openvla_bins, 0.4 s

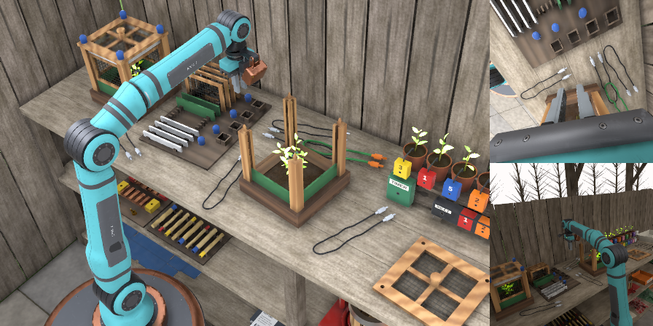R -14 -247 1985, 9 73 68, 74 -51 44, 20. Base. Camera 2298, -9 -72 -69

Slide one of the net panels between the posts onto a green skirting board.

91 103 190 126 116 118 45 128 128 128
